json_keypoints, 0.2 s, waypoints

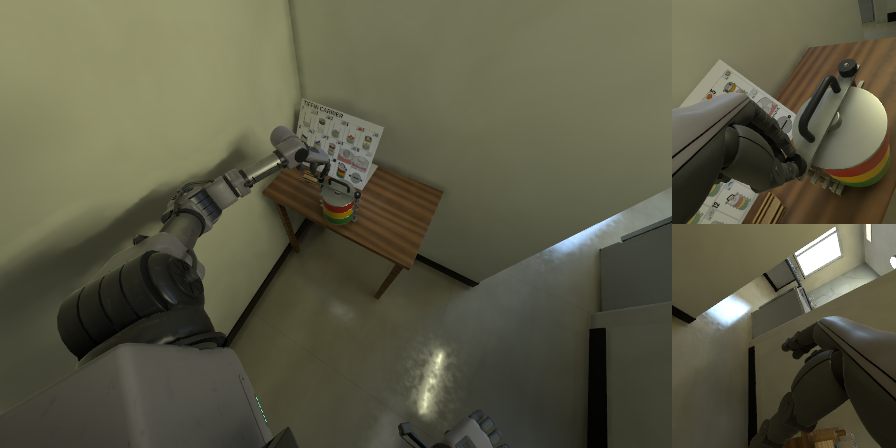R 362 -267 156, 25 -40 -88, 96 2 27, 96, tips 15 -12 123, 26 105 124, 5 106 125, -16 106 122, -40 102 103. L 491 589 213, -1 0 -100, -100 9 1, 7, tips 15 -36 124, 21 -58 125, 5 -58 126, -11 -40 66, -27 -37 60. Base. Head 55 60. Camera 198 55 883, 28 41 -87, 82 -57 0
{"right": {"points": [331.1, -218.5, 261.2, 305.7, -267.7, 140.0, 417.4, -265.8, 171.3], "thumb": [15.0, -12.1, 123.1], "index": [25.9, 105.4, 124.4], "middle": [5.0, 106.3, 125.3], "ring": [-16.1, 106.2, 121.7], "little": [-39.7, 102.0, 103.2]}, "left": {"points": [492.6, 588.4, 332.8, 477.8, 589.8, 212.9, 504.3, 587.3, 212.6], "thumb": [15.1, -36.3, 124.5], "index": [21.4, -58.0, 125.4], "middle": [5.0, -57.9, 125.7], "ring": [-11.3, -40.2, 66.3], "little": [-26.9, -37.2, 60.0]}, "base": [0.0, 0.0, 0.000], "head": [0.967, 1.049]}

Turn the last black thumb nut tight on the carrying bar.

{"right": {"points": [331.3, -218.6, 261.3, 306.0, -267.9, 140.1, 417.6, -265.9, 171.4], "thumb": [15.0, -12.0, 123.1]}, "left": {"points": [493.3, 585.9, 332.8, 480.5, 581.2, 212.8, 505.8, 590.9, 212.8], "thumb": [14.4, -36.8, 124.7], "index": [21.6, -57.8, 125.3], "ring": [-11.5, -40.2, 65.7], "little": [-27.2, -37.1, 60.0]}, "base": [0.1, 0.2, 0.000]}
